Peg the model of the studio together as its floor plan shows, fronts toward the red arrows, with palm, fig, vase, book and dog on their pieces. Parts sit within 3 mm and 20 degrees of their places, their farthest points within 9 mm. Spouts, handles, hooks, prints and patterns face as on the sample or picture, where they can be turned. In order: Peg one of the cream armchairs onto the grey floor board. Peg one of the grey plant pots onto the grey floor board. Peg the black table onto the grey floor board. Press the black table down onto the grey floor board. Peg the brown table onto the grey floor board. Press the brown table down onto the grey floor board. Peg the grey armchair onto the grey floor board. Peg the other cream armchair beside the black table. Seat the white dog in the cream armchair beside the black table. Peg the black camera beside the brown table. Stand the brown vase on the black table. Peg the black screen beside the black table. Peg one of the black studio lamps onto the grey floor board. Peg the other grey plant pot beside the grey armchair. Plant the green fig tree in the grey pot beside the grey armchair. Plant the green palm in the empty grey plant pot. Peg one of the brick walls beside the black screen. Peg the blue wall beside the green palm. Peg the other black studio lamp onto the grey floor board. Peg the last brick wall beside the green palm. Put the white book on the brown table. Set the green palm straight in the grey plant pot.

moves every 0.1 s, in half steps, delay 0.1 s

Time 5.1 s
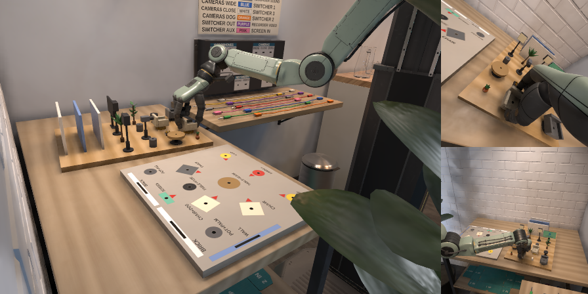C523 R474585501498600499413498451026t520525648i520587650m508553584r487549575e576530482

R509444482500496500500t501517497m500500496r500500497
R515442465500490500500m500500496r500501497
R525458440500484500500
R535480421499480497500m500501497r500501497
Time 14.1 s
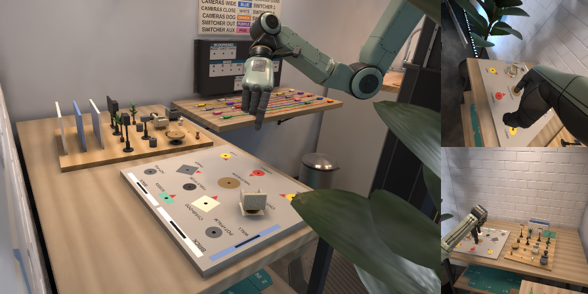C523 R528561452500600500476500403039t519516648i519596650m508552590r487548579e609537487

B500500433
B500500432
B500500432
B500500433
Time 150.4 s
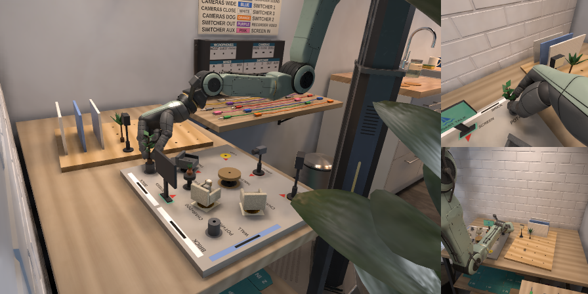C523 R458581426494572431401505514000t521544648i523566650m508554575r486551568e566541509

R501498503t500502500i500499500
R503494521t500498500i500503500
R504488543t500493500i499507500m500500502r500499502
R506478558t499489500i498512500m500499506r500499506
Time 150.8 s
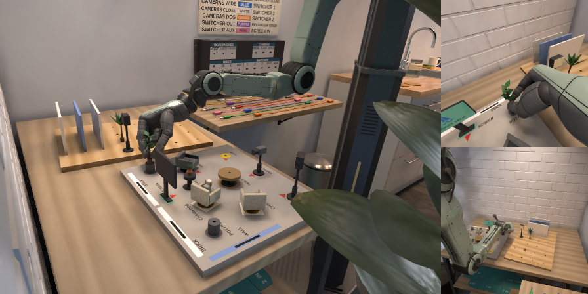C523 R459581429495572431401506514000t521544648i523567649m508554575r486551568e568542510

R509470562m500497507r500497508
R506454544500504500500t499495501m500500506r500498508
R502440523503508499500m500500503r500499506
R494436517506512499500m500500503
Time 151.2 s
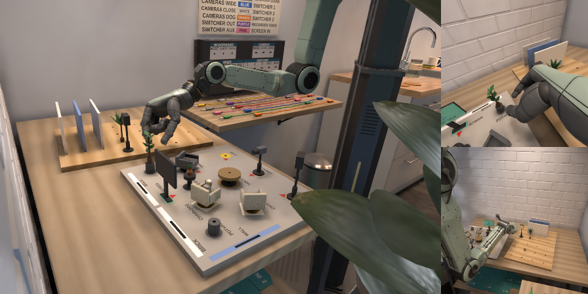C523 R460572440493572431401505516013t520534649i521578650m508552583r487548577e572542514

R484442526507514500500m500500503r500500502
R469456549509520501500
R457472572512526500500m499500503
R450486584514530497500m499500503
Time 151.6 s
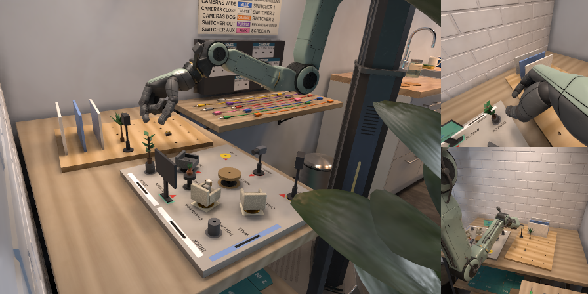C523 R455561449484576437404504529013t520534649i521579650m508553586r487548579e570542513

R448496588514532497500
R447502589515534498500m500500502
R449508586515534495500
R451520580512530496500
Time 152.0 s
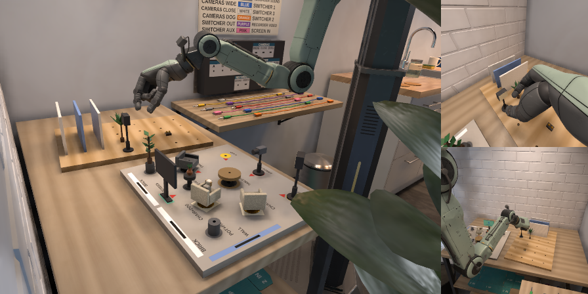C523 R444561468472582450414502552013t520534649i521579650m508552589r487548579e564541512

R455536573512526496500
R469554549512522496500
R485566521509518496500
R488572497506512499500
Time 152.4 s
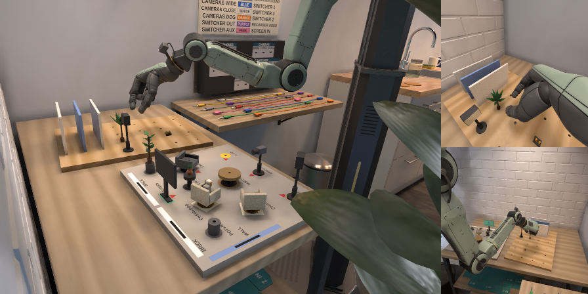C523 R435570482468587462425501566013t520534649i521579650m508552589r487548579e560540511

R483570485
R480554478
R480534478500502500500
R488516485
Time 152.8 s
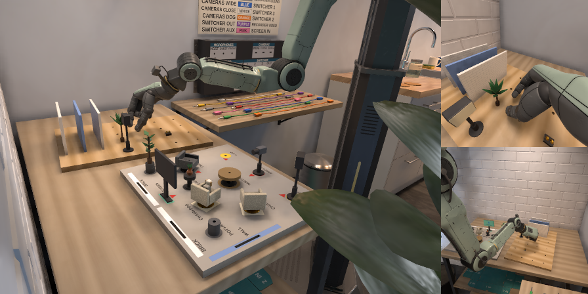C523 R432583479467587465428500569013t520534649i521579650m508552589r487548579e556539509

R494506494
hold
hold
R492506490
